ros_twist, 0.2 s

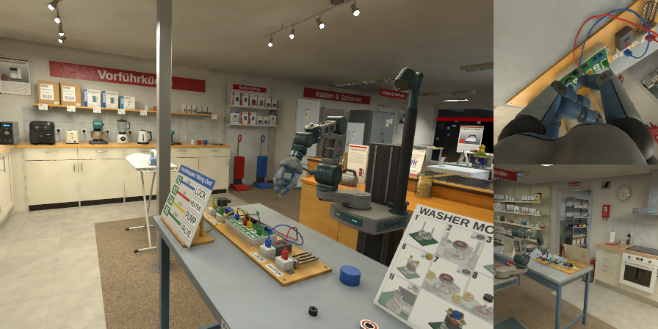R 577 14 181, 51 13 -85, 83 19 53, 0, tips 0 21 129, 18 0 158, 0 -19 96, -18 0 158. Base. Camera 1295 1003 467, -47 -87 -15, -88 47 5

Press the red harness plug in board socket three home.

finished: true
